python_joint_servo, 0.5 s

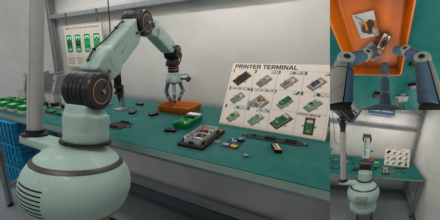R joints -6 38 69 -2 61 -143, 593 60 872, 1 -1 -100, -86 50 -2, 34, tips 0 -25 147, 22 13 147, -22 12 147. Torso joints 191. Base. Camera -577 -651 1172, 81 54 -25, 55 -84 -4
arm.servo_j([-0.105, 0.672, 1.204, -0.040, 1.069, -2.492])
arm.gripper.move(0.034)
arm.move_thumb(0.000, -0.025, 0.147)
arm.move_index(0.022, 0.013, 0.147)
arm.move_middle(-0.022, 0.012, 0.147)
torso.move(0.191)
base.move(0.000, 0.000, 0.000)

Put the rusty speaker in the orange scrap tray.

arm.servo_j([-0.019, 0.538, 1.459, -0.018, 0.957, -2.393])
arm.gripper.move(0.007)
arm.move_thumb(0.000, -0.012, 0.145)
arm.move_index(0.010, 0.005, 0.145)
arm.move_middle(-0.010, 0.006, 0.145)
